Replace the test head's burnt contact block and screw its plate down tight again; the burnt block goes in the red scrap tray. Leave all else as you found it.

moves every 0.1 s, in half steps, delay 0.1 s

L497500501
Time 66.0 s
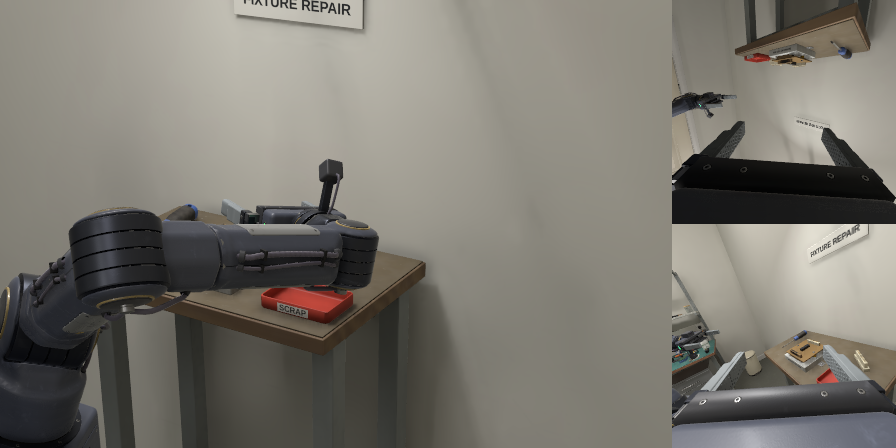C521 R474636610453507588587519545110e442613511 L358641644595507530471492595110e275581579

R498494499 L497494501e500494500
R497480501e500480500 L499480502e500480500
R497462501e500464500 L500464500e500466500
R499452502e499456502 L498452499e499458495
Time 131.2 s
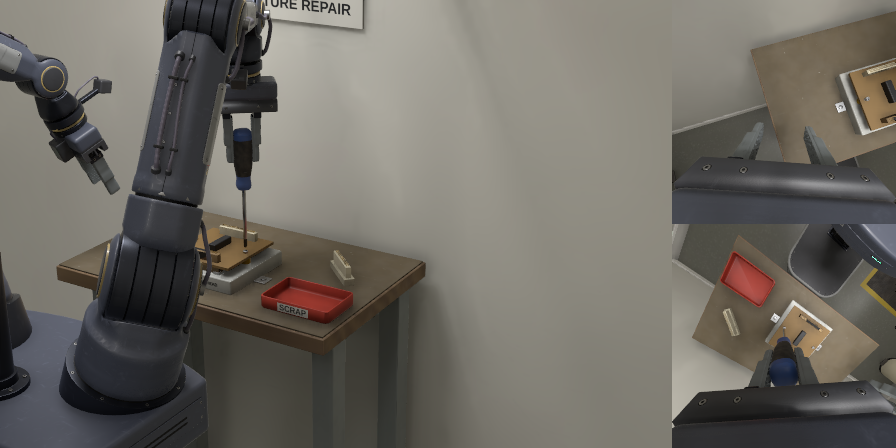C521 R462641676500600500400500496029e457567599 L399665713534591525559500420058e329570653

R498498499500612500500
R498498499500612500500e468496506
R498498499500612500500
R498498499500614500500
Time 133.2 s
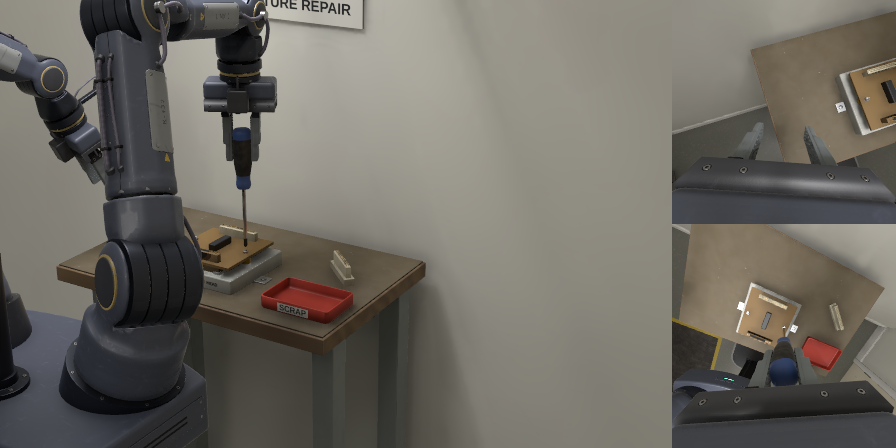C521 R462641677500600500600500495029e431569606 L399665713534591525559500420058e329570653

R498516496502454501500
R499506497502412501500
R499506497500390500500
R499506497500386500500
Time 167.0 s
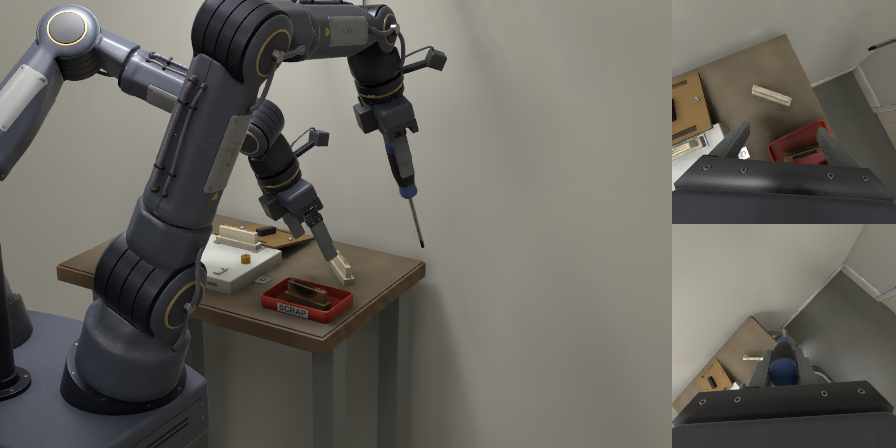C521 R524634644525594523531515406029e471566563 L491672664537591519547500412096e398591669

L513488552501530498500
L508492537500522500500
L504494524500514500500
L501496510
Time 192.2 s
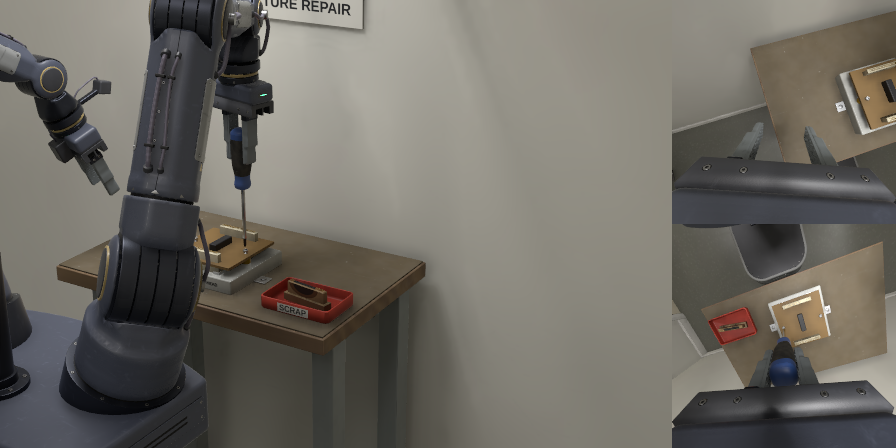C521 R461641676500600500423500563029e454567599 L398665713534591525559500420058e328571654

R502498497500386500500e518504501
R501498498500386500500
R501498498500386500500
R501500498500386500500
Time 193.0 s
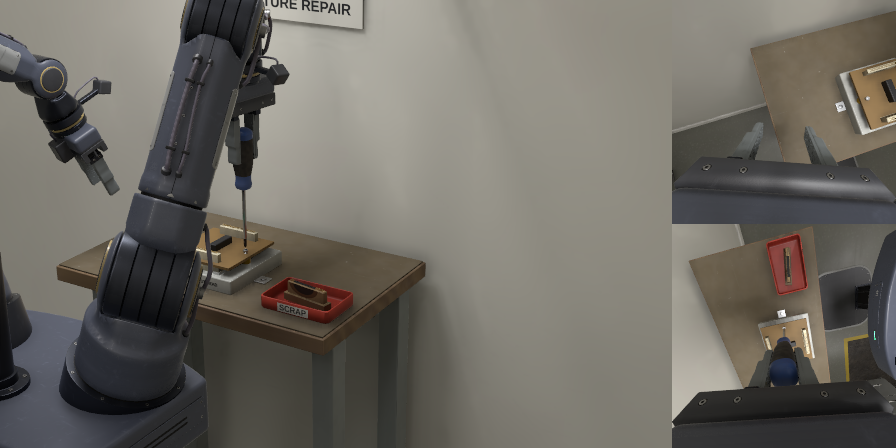C521 R462641676500600500445500416029e463569599 L398665713534591525559500420058e328571654

R500498500500386500500
R500498500502386501500
R498500499502388501500
R499500497500386500500
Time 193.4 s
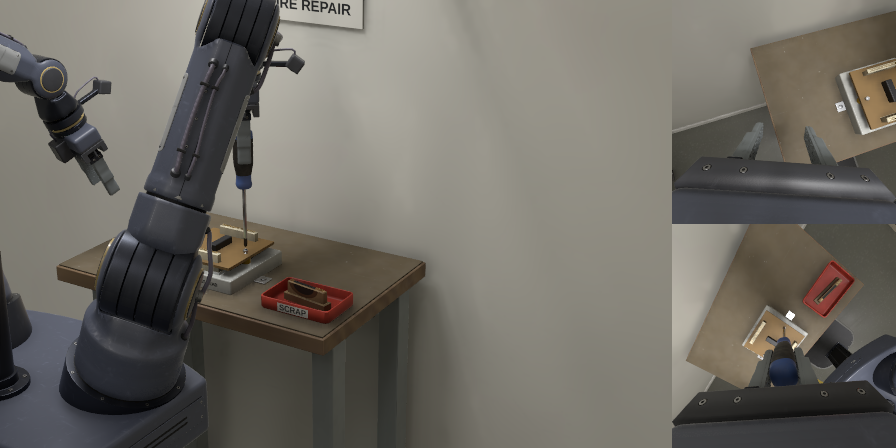C521 R462641677500600500525500403029e468571599 L398665713534591525559500420058e328571654

R499498497501390498500
R498498499500386500500
R498498499500396500500e511508504
R498498499500432500500
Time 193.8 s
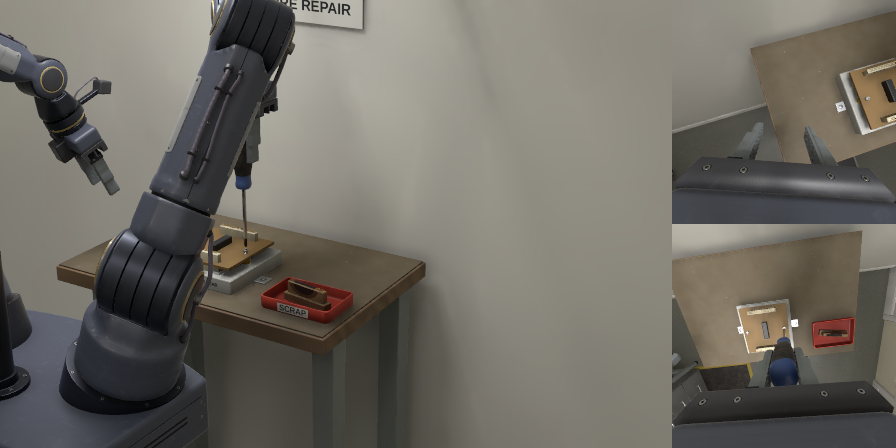C521 R462641677500600500588500453029e472573599 L398665713534591525559500420058e328571654

R499498497
hold
hold
R499510497500500500500
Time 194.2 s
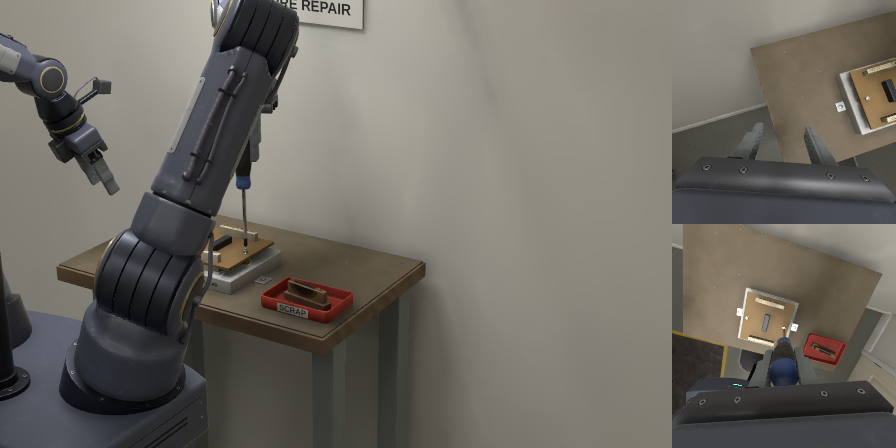C521 R462641677500600500598500482029e473573599 L398665713534591525559500420058e328571654

R499520497500506500500
R501516498500546500500
R501508498500588500500
R501508498500610500500
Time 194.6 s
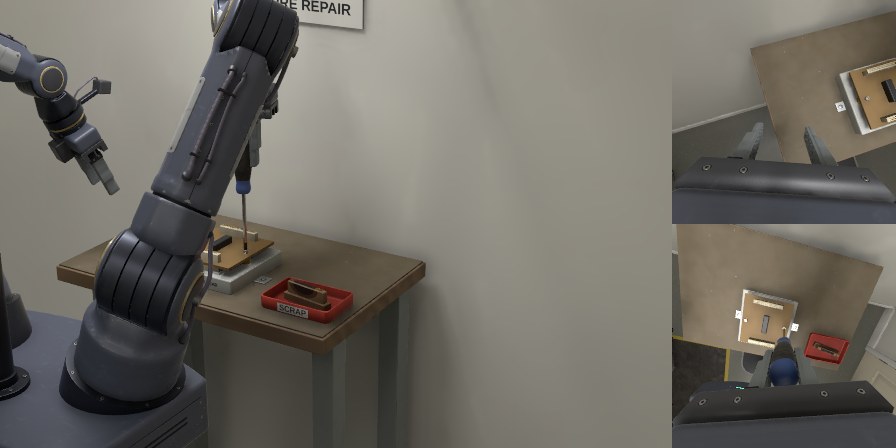C521 R462643677500600500595500469029e473573600 L398665713534591525559500420058e328571654

R502508497500614500500
R502508497502614501500
R502508497500614500500
R499508497500616500500
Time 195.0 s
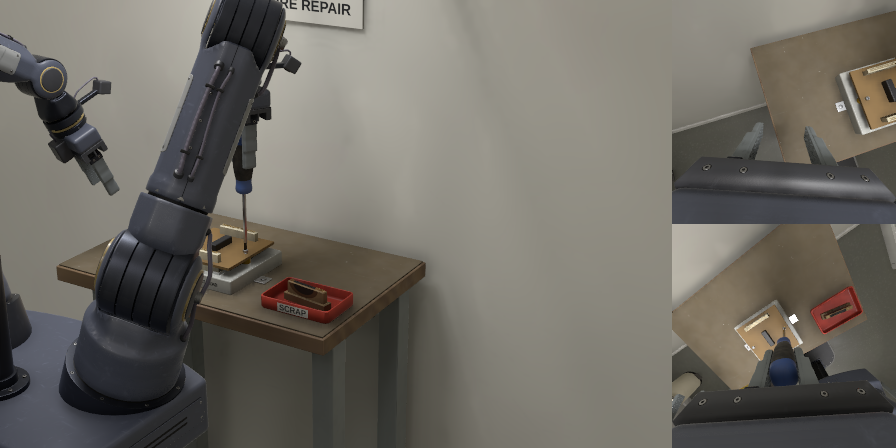C521 R462643676500600500543500410029e469572599 L398665713534591525559500420058e328571654

R499508497501614498500
R500508496501614498500
R500508496500614500500
R502508497500616500500
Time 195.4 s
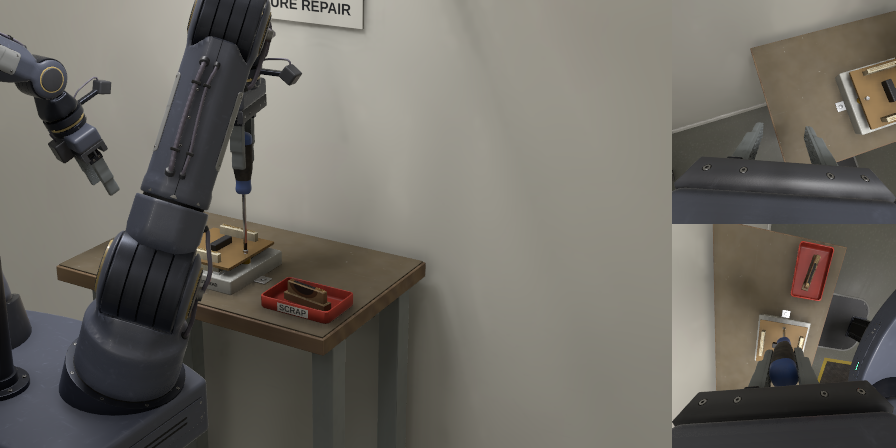C521 R462643676500600500462500408029e464570599 L398665713534591525559500420058e328571654

R499508497500614500500
R499508497501614498500
R498508496501616498500e468492502
R499508497500616500500e467492504
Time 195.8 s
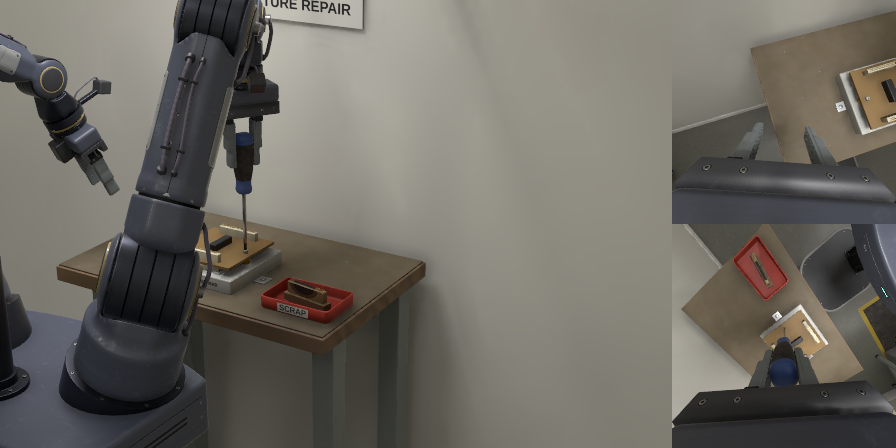C521 R462643676500600500406500467029e460569599 L398665713534591525559500420058e328571654

R499508497500616500500
R499508497500616500500
R499508497500614500500
R498508499500616500500
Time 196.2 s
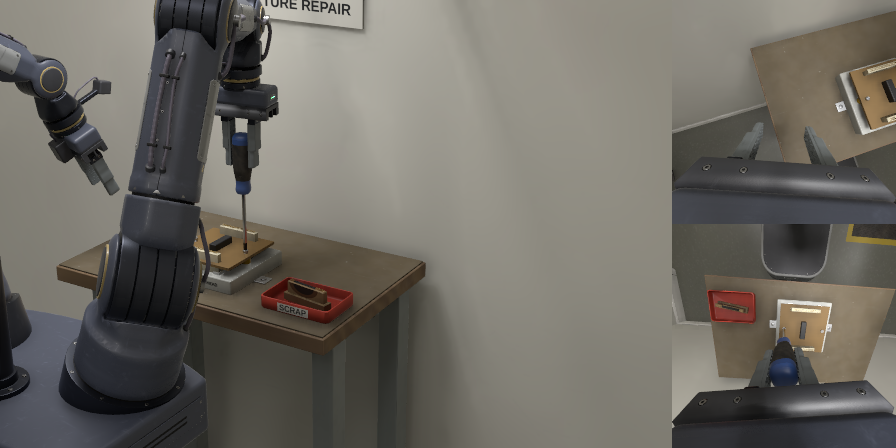C521 R462643676500600500412500548029e454567600 L398665713534591525559500420058e328571654

R498508499500614500500
R498508499501614498500
R498508499500616500500
R500508500500614500500
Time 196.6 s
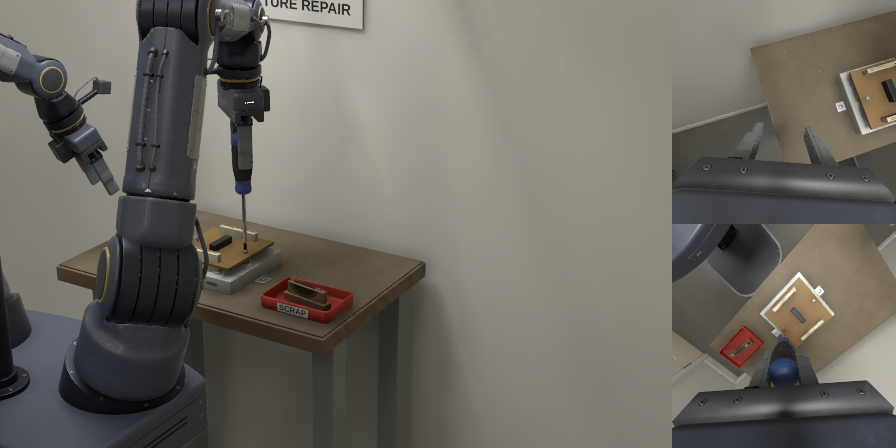C521 R461643676500600500477500597029e448567601 L398665713534591525559500420058e328571654

R501508498500616500500
R499508497501616498500
R499508497501614498500
R501508498500612500500e457508514
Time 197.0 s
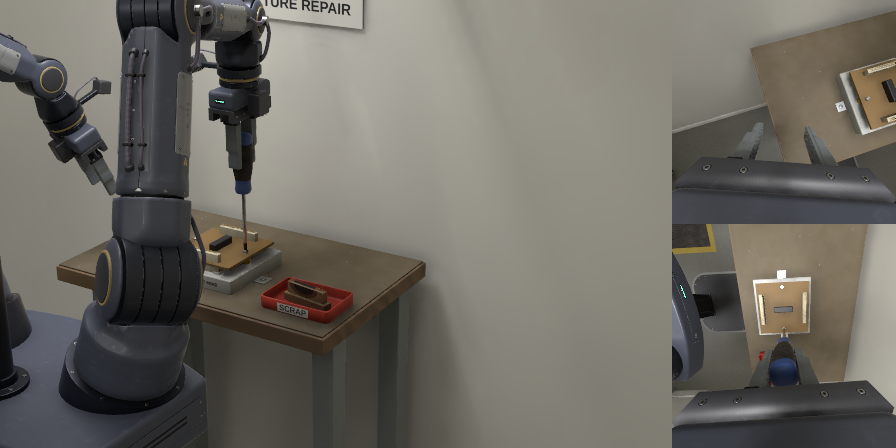C521 R461643676500600500558500582029e442567602 L398665713534591525559500420058e328571654

R501508498500612500500
R501508498500612500500
R501508498500606500500
R501508498500570500500
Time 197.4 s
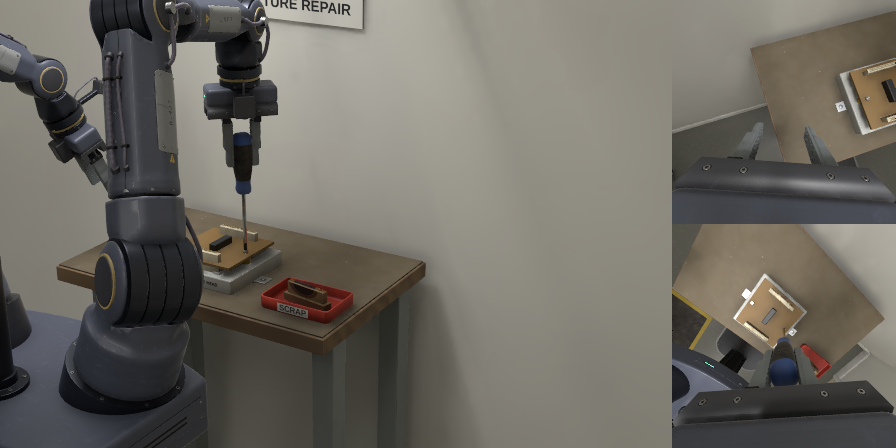C521 R462643677500600500599500514029e433569605 L398665713534591525559500420058e328571654

hold
R499508497501506498500
hold
hold
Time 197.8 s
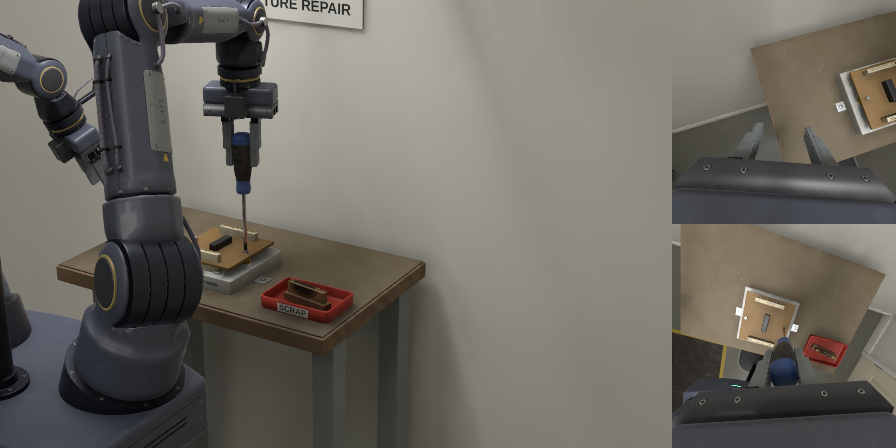C521 R462643677500600500598500483029e430570606 L398665713534591525559500420058e328571654

R501498498
R501488498500492500500
R499486497502454501500
R498490496502412501500
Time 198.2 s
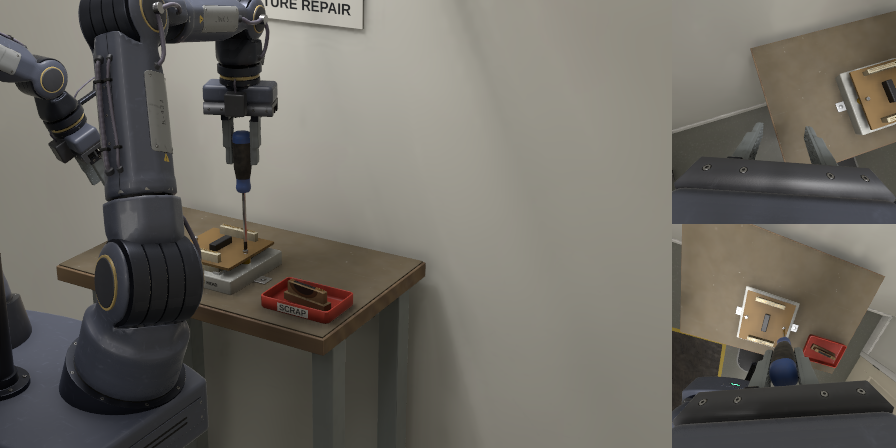C521 R462642677500600500599500489029e431570606 L398665713534591525559500420058e328571654

R499496495500392500500
R499498497500390500500
R499498497500388500500
R500498496500386500500
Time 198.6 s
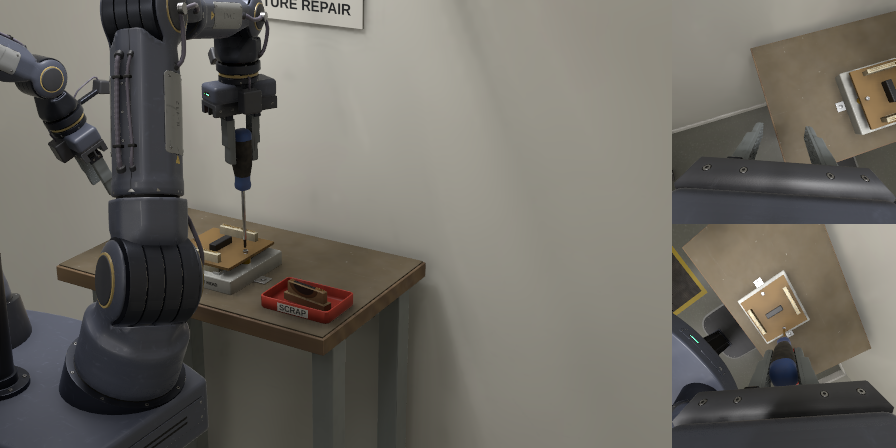C521 R461641677500600500584500554029e438567603 L398665713534591525560500420058e328571654

R500498496500390500500
R500498496502390501500
R500498496500390500500
R500498496500386500500
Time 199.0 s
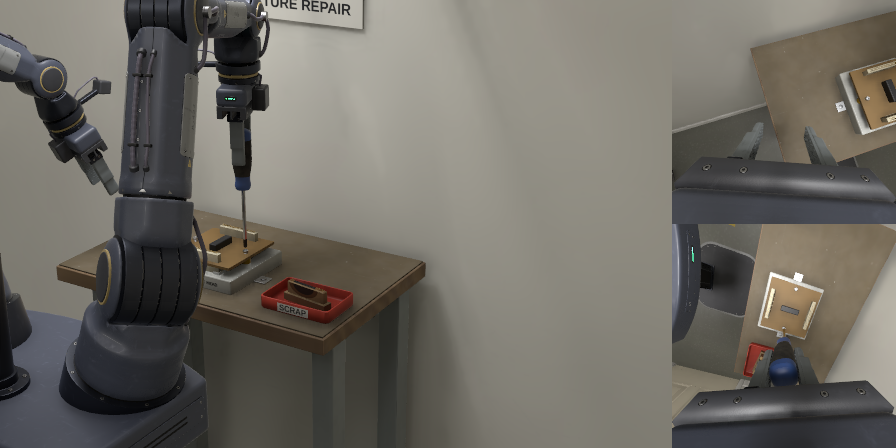C521 R461641676500600500516500599029e445567601 L398665713534591525559500420058e328571654

R500498496500386500500
R500498496500390500500
R500500496500386500500
R502500497500386500500
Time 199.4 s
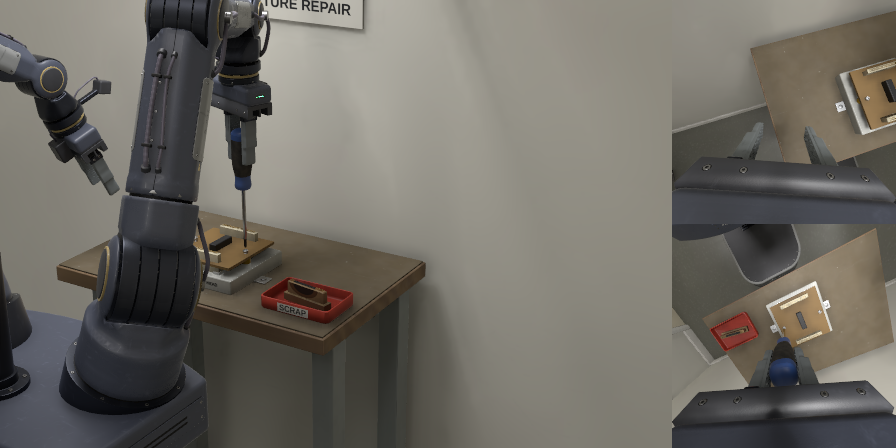C521 R461641676500600500430500571029e452567599 L398665713534591525559500420058e328571654

R504498498500386500500e519504500
R502498497500388500500
R499498497500388500500
R501498498500388500500
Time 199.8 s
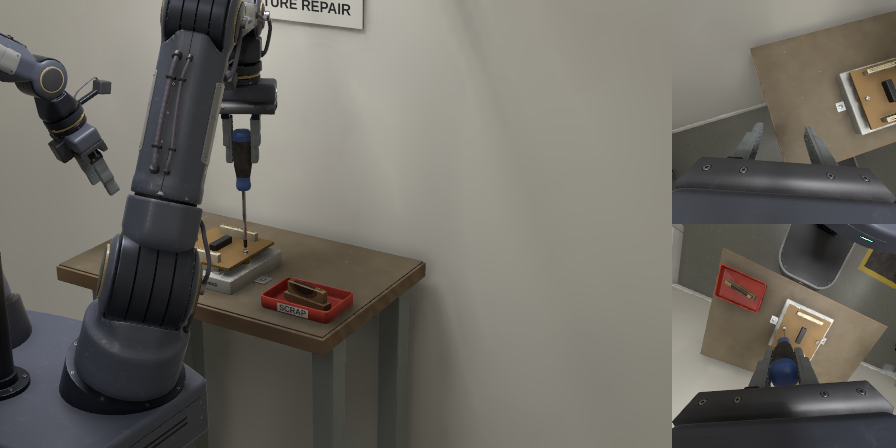C521 R462641676500600500400500496029e457567599 L398665713534591525559500420058e328571654

R503498499500386500500
R503498499500388500500
R500498500500386500500
R500500500501388498500
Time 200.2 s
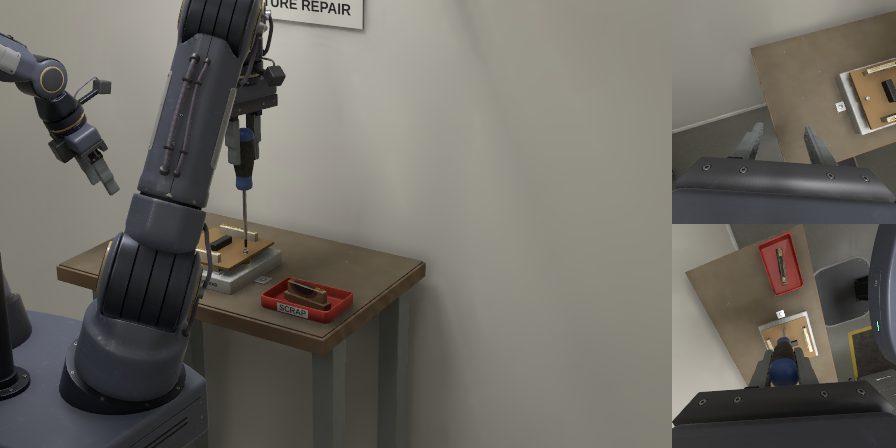C521 R462641676500600500437500422029e462569599 L398665713534591525559500420058e328571654

R499500497500388500500
R499498497500386500500
R500498500500386500500
R500500500502390501500
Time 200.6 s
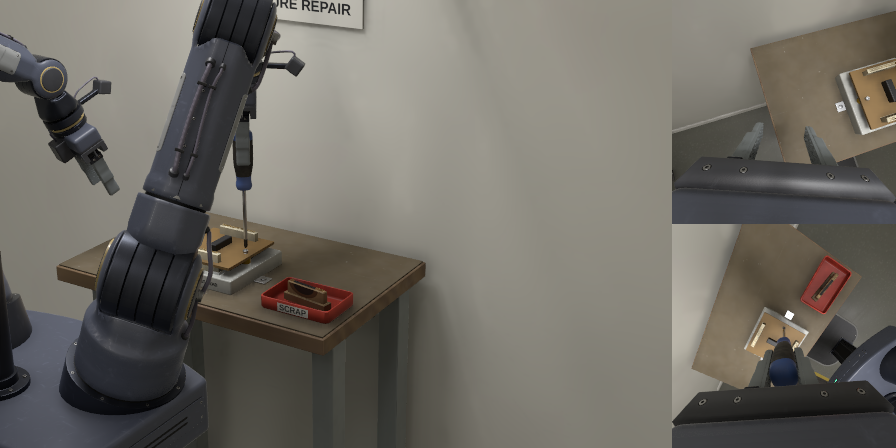C521 R462641676500600500516500401029e467570599 L398665713534591525559500420058e328571654

R498500499502390501500
R498498499500388500500
R498498499500384500500e514508504
R499498497500396500500
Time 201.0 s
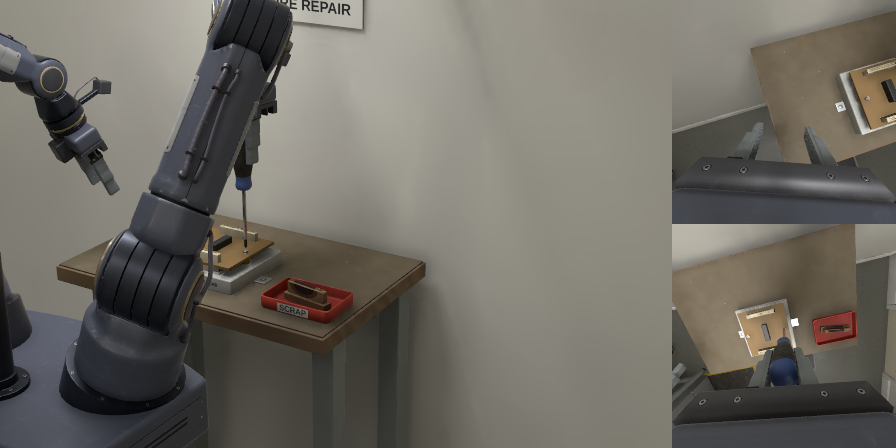C521 R462641677500600500577500437029e471572599 L398665713534591525559500420058e328571654

R498498496500434500500
hold
R499498497500496500500
hold
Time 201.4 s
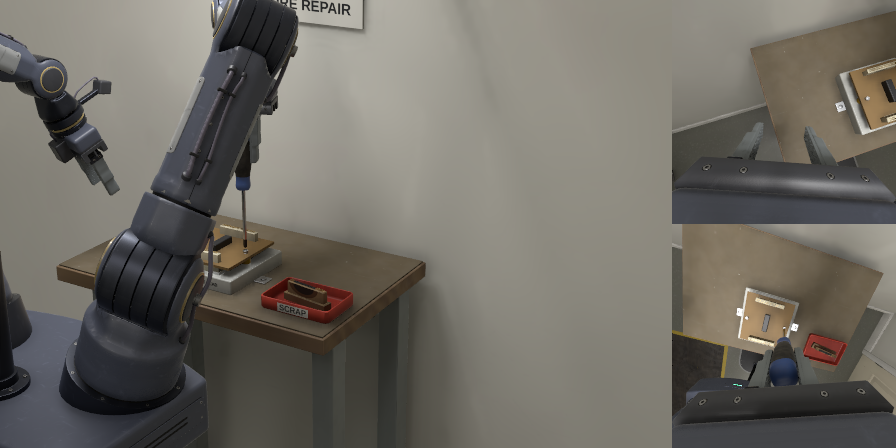C521 R462641677500600500598500482029e473573600 L398665713534591525559500420058e328571654

hold
R501510498
R501518498502508501500
R501514498500546500500
R501508498500588500500
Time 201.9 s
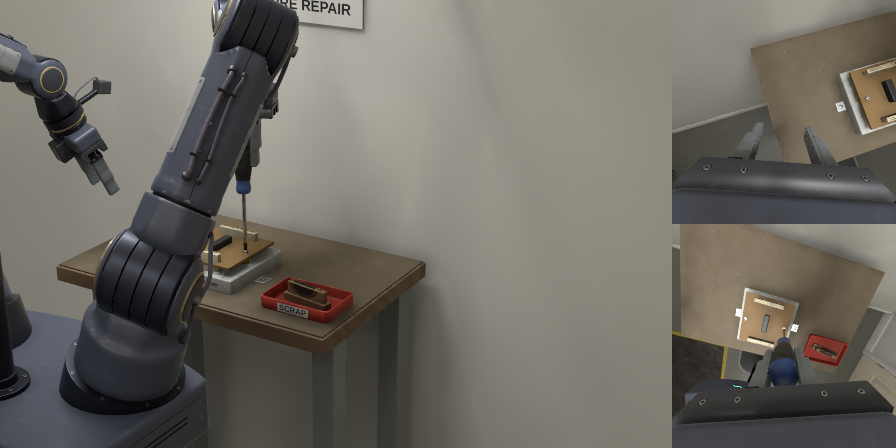C521 R462643677500600500598500481029e473573600 L398665713534591525559500420058e328571654

R501508498500610500500
R501508498500614500500
R499508497500614500500
R500508496502614501500
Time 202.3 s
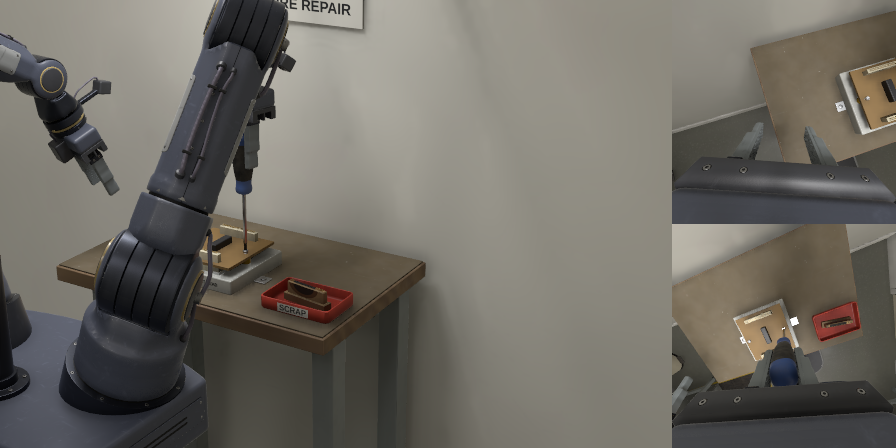C521 R462643677500600500568500427029e469572600 L398665713534591525559500420058e328571654

R500508496502614501500
R499508497500616500500
R499508497500616500500
R499508497500614500500
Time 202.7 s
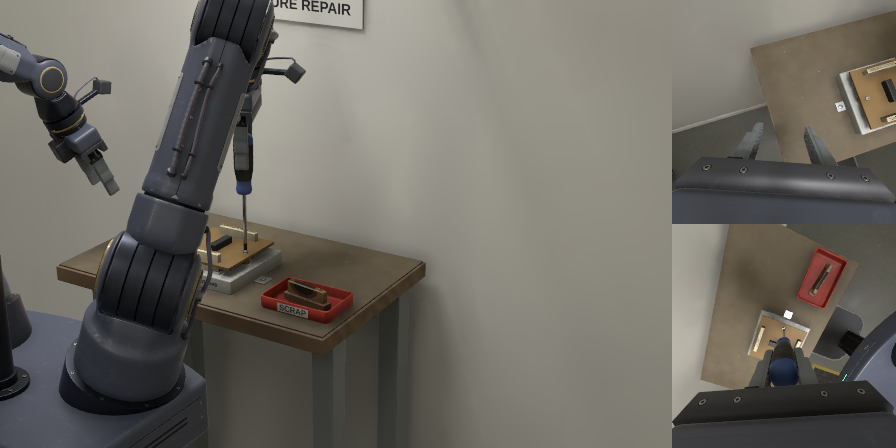C521 R462643676500600500481500402029e465570599 L398665713534591525559500420058e328571654

R499508497502614501500
R499508497500614500500
R497508498501614498500e468492502
R497508498501616498500
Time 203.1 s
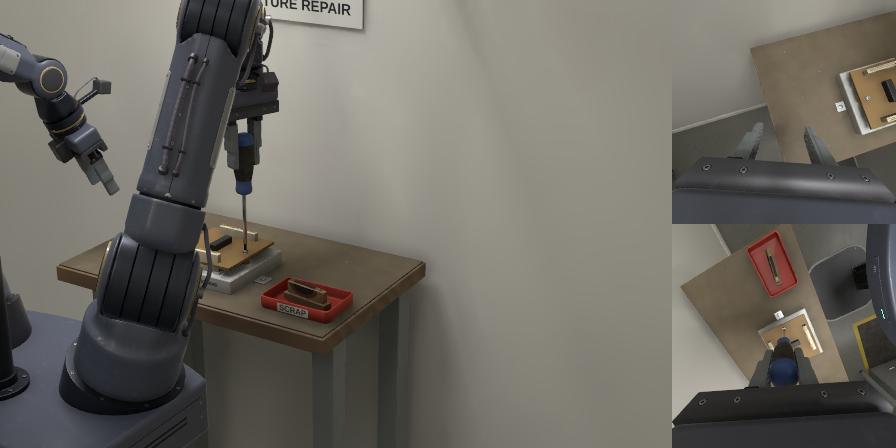C521 R462643676500600500415499448029e461569599 L398665713534591525559500420058e328571654

R499508497503616499500
R499508497502614501500
R498508499502616501500
R498508499500614500500
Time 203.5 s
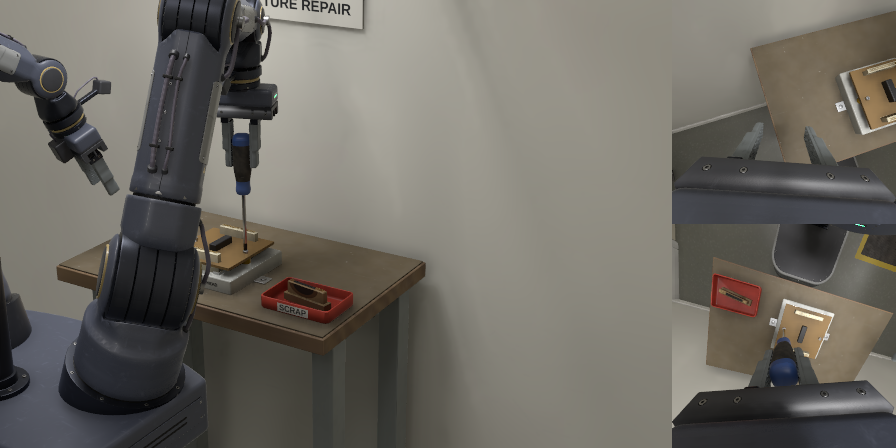C521 R462643676500600500404500529029e455567600 L398665713534591525559500420058e328571654

R498508499500616500500
R498508499501614498500
R498508499501614498500
R500508500500612500500e464500509
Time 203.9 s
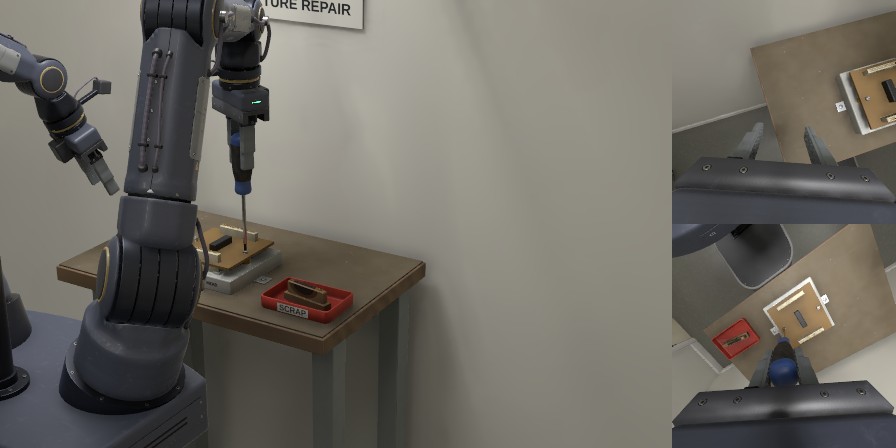C521 R461643676500600500458500591029e449567601 L398665713534591525559500420058e328571654

R501508498502616501500e461502511
R501508498501616498500e462502510
R500508500501616498500e463504511
R501508498500614500500
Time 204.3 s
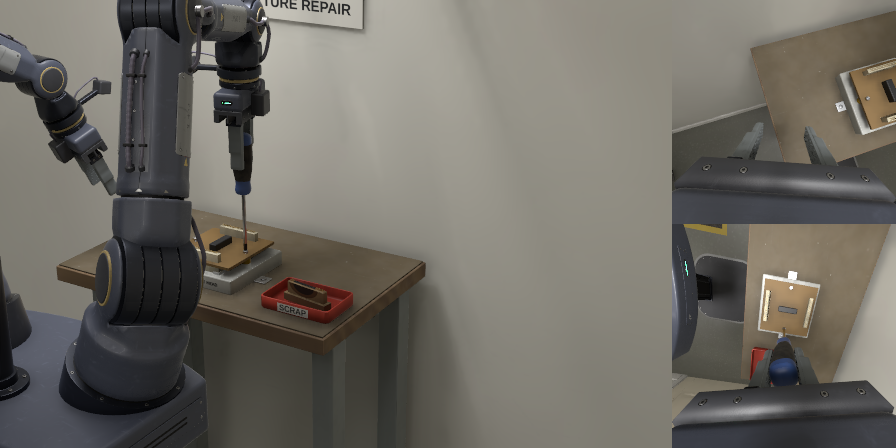C521 R461643676500600500539500592029e442567602 L398665713534591525559500420058e328571654

R501508498500614500500
R501508498500614500500
R501508498500614500500
R501508498501606498500
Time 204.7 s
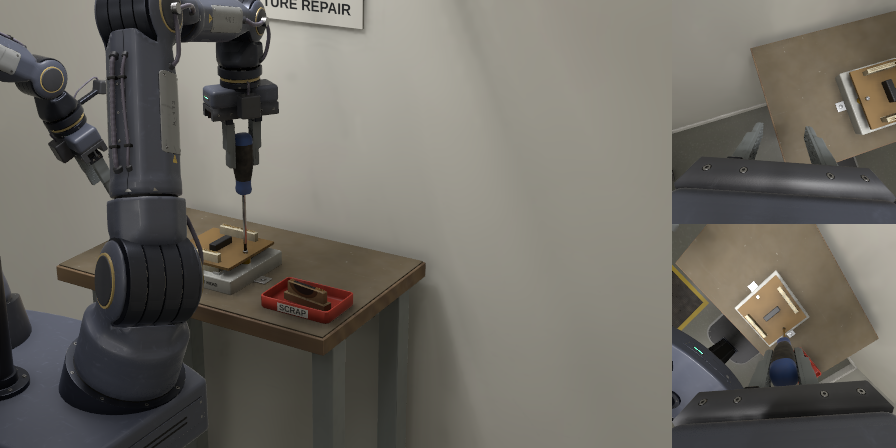C521 R462643677500600500594500533029e435568605 L398665713534591525559500420058e328571654

R499508497501566498500
R499508497500526500500
hold
hold
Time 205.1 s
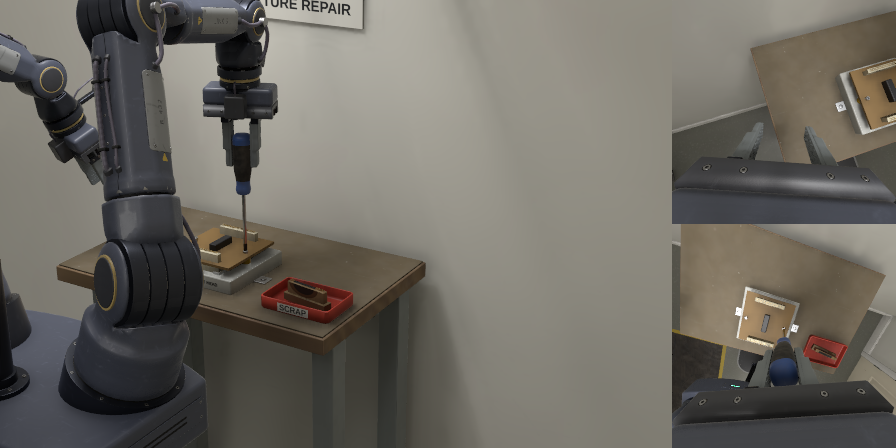C521 R462643677500600500599500483029e430570607 L398665713534591525559500420058e328571654

R499498497
R499488497502492501500
R499486497502454501500
R499490497501412498500
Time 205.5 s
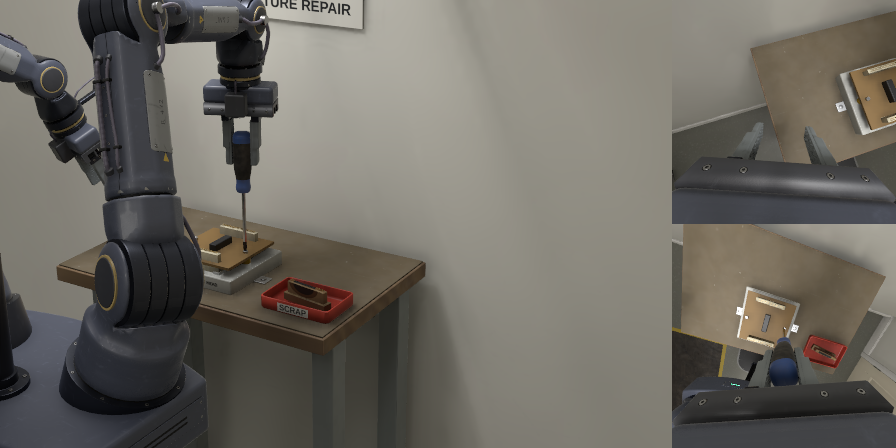C521 R462642677500600500599500488029e430570606 L398665713534591525560500420058e328571654

R499496497501390498500
R498498496500388500500
R499498495500386500500
R500498496500386500500
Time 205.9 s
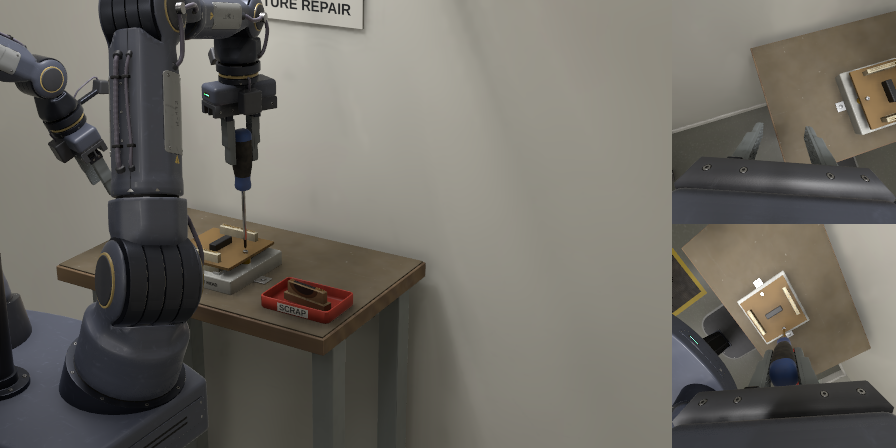C521 R461641677500600500584500554029e437568603 L398665713534591525560500420058e328571654

R500498496500388500500
R500498496500386500500
R500500496500388500500
R500498496500388500500e525500497
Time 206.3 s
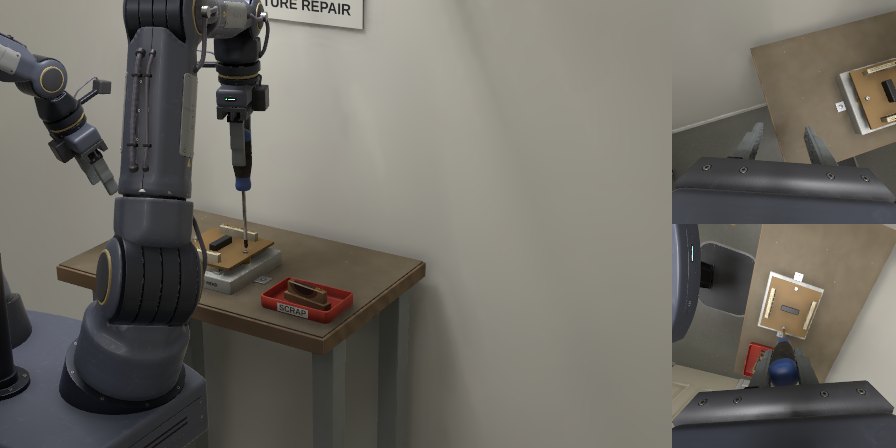C521 R461641676500600500505500600029e445567601 L398665713534591525559500420058e328571654

R500498496500388500500
R499498497500388500500
R502498497500388500500
R502498497500388500500
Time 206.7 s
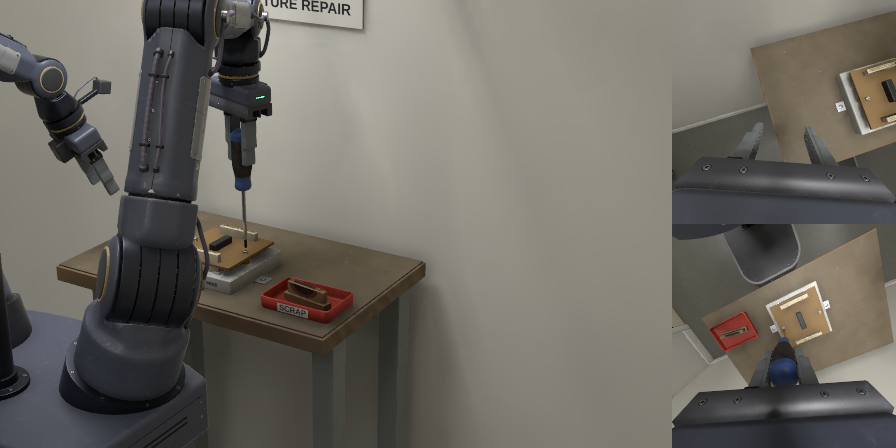C521 R461641676500600500437500578029e451567600 L398665713534591525559500420058e328571654

R502500497500390500500
R501500498500388500500
R501498498500386500500
R502498497500388500500
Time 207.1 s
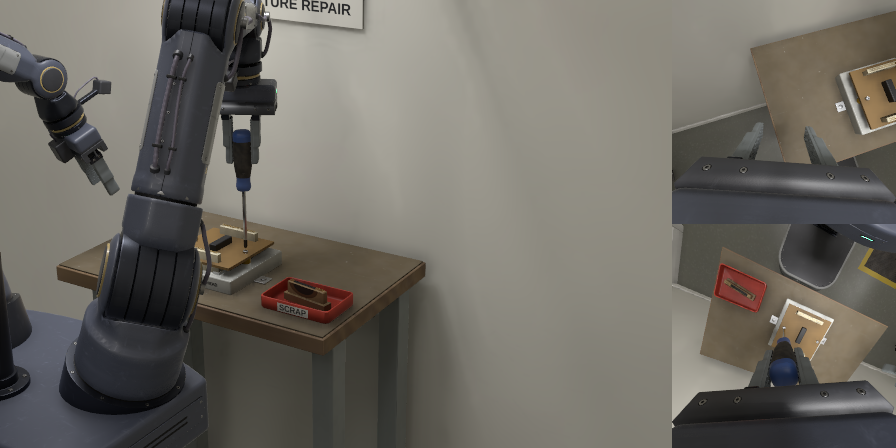C521 R462642676500600500400500496029e457567599 L398665713534591525559500420058e328571654

R502498497500386500500
R501498498500388500500
R500498500501386498500e515506502
R500500500501386498500
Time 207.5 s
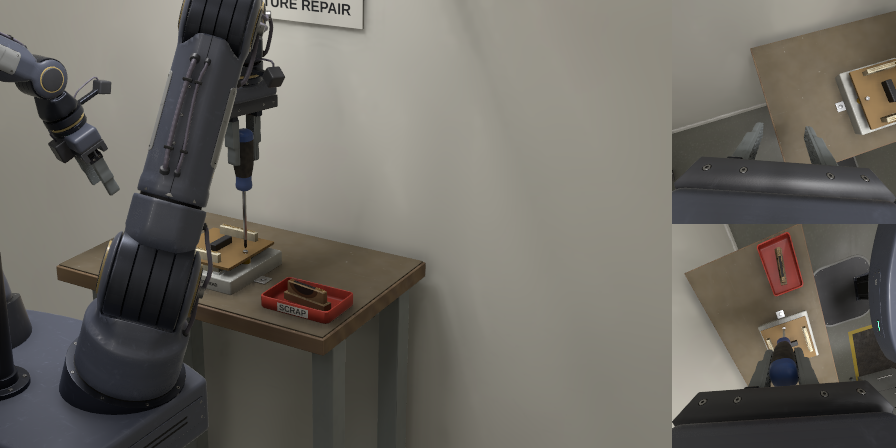C521 R462641676500600500437500423029e462569599 L398665713534591525559500420058e328571654

R498498499500388500500
R501498498500386500500
R501498498500388500500
R498500499500386500500
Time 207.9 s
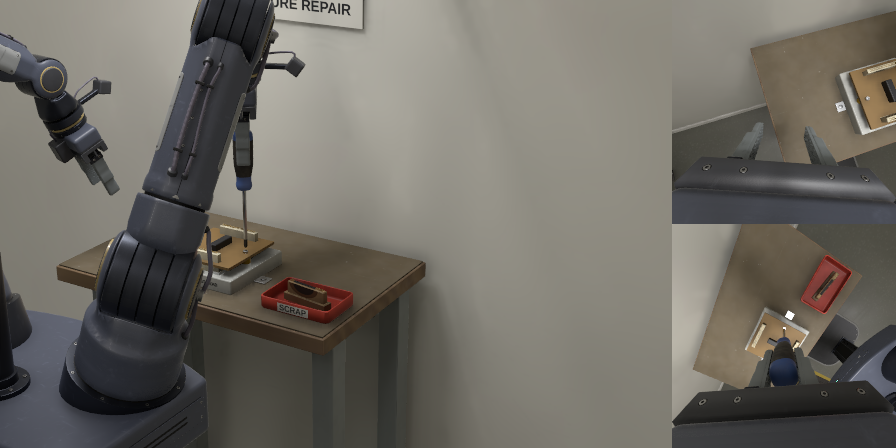C521 R462641676500600500504500400029e466570599 L398665713534591525559500420058e328571654

R498498499500388500500
R498498499500388500500
R498498499502388501500
R499500497500396500500
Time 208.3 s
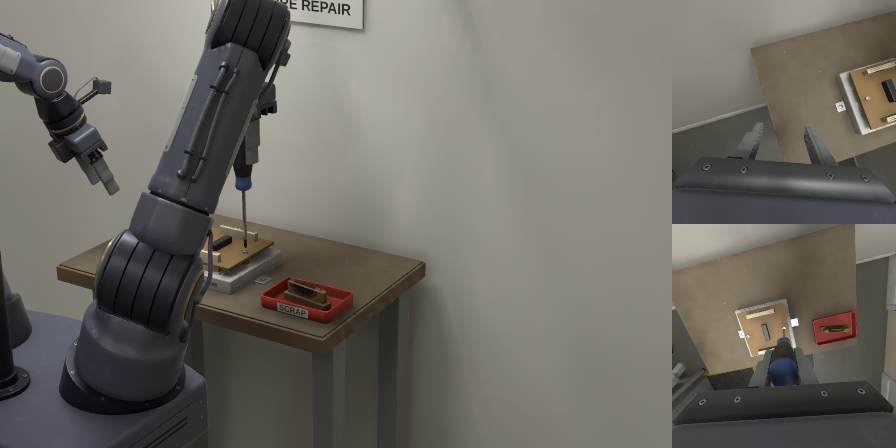C521 R462641677500600500584500445029e471572599 L398665713534591525559500420058e328571654

R499498497500434500500
R499498497500474500500
hold
R499498497500500500500
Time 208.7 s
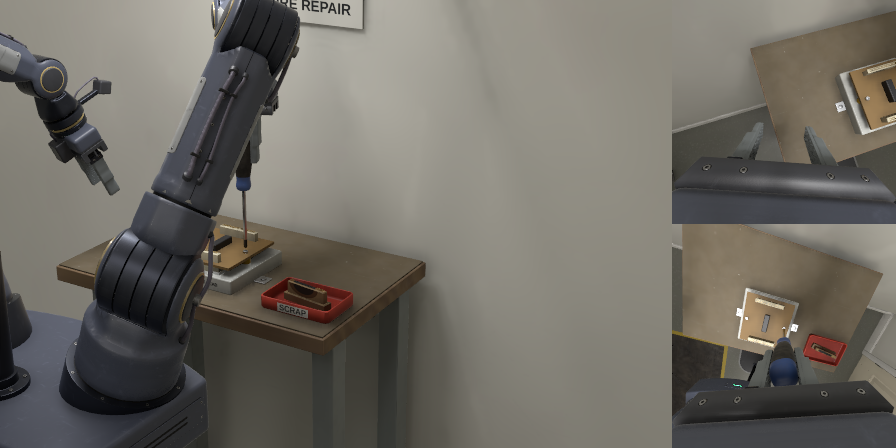C521 R462641677500600500598500482029e473573599 L398665713534591525559500420058e328571654

R499500497
R498510499
R501518498500508500500
R501514498500546500500
R502508497500588500500e478490501
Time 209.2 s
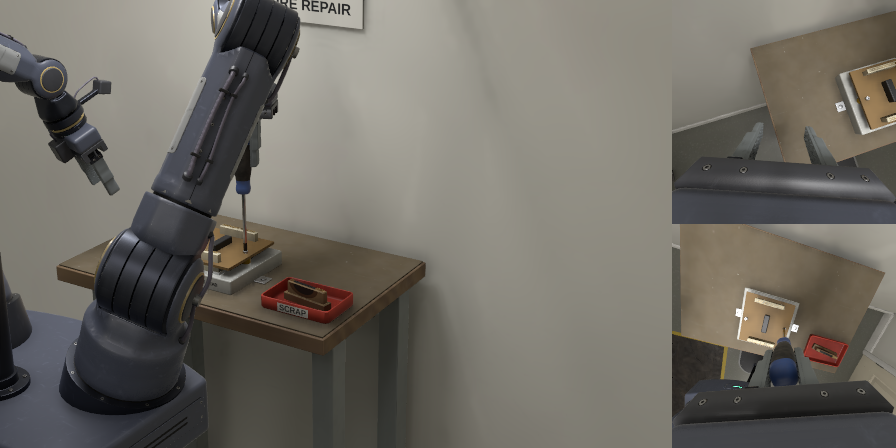C521 R462643677500600500598500480029e473574600 L398665713534591525559500420058e328571654

R502508497500608500500
R502508497500616500500
R502508497500616500500
R500508496500616500500
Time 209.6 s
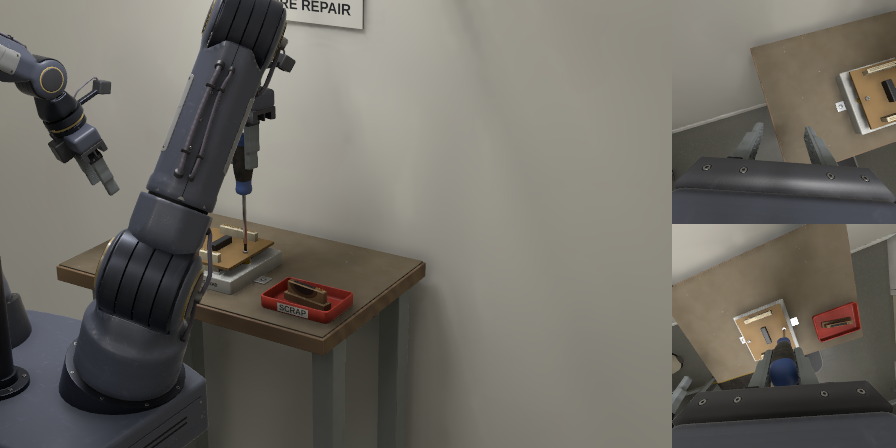C521 R462643677500600500561500420029e469571600 L398665713534591525559500420058e328571654

R500508496500614500500
R500508496500614500500
R499508497500614500500
R499508497500616500500
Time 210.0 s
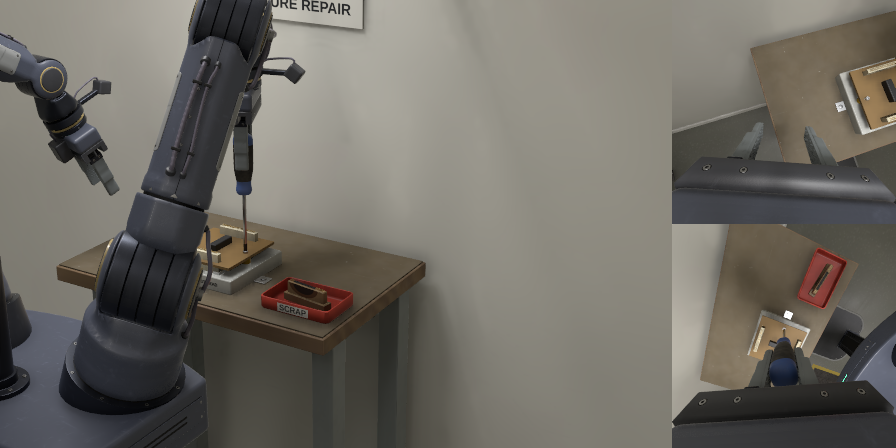C521 R462643676500600500492500400029e465570599 L398665713534591525559500420058e328571654

R498508496500614500500
R498508496502612501500
R498508496502614501500
R499508497502614501500e470494503
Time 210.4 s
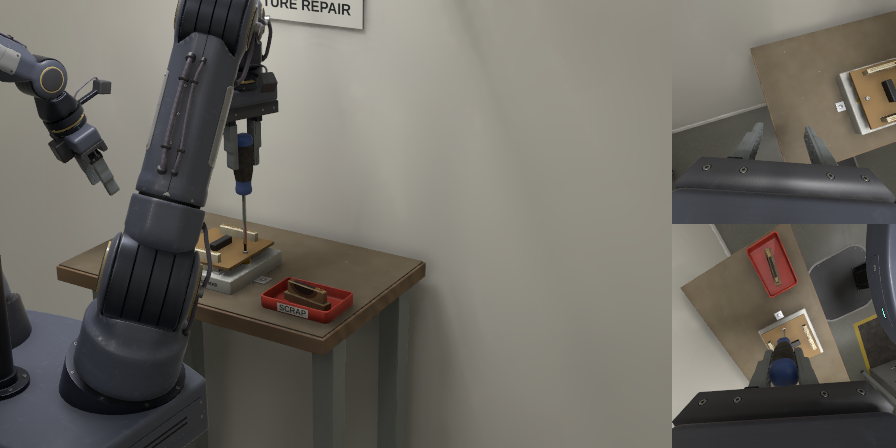C521 R462643676500600500414500449029e460568599 L398665713534591525559500420058e328571654

R498508499500614500500
R498508499500612500500
R498508499501614498500
R498508499503614499500
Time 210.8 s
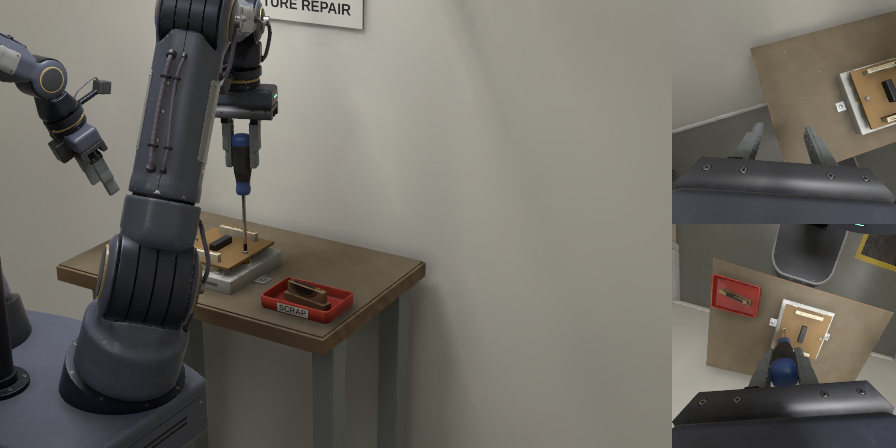C521 R462643676500600499404500529029e454567600 L398665713534591525559500420058e328571654

R498508499503616499500
R500508500502616501500
R500508500500614500500
R500508500501614498500
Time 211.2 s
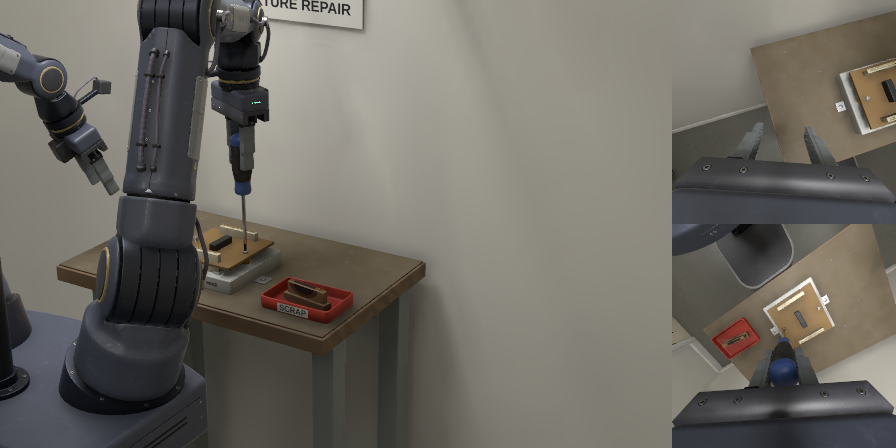C521 R461643676500600500457500590029e449567601 L398665713534591525559500420058e328571654

R500508500501614498500
R500508500503616499500e459504510
R501508498501612498500
R501508498501614498500
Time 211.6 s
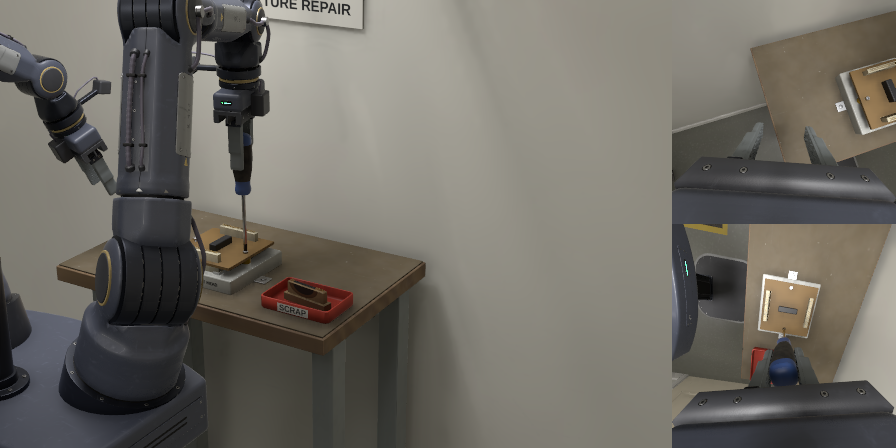C521 R461643677500600500539501592029e442567603 L398665713534591525559500420058e328571654

R503508499500614500500
R503508499500616500500
R501508498501616498500
R502508497501608498500
